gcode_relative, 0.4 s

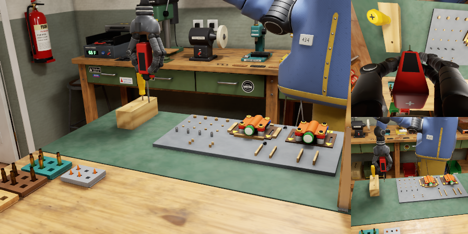R 753 -314 228, 12 6 -99, -38 93 1, 36, tips 0 -29 177, 15 30 178, -15 30 178. Camera 1516 794 515, -59 -74 -34, -77 64 -6

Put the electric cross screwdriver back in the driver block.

G91 G1 X26.9 Y-62.7 Z-5.6 A-0.1 B0.1 C0.7 S21.1
